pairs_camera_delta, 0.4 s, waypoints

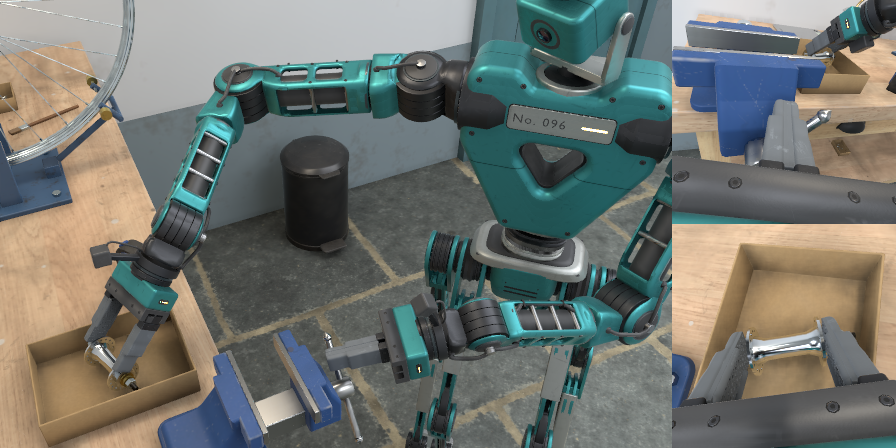R -332 183 1000, -49 87 6, -71 -44 55, 68. L -1 187 945, -97 23 0, -15 -63 76, 0. Camera 841, -1 -77 -64

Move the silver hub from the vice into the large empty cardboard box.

R: position x=+0 y=+7 z=+5 rotation rx=+0.0 ry=-0.4 rz=-0.3 grip=+14 | L: position x=+0 y=+0 z=+0 grip=+1
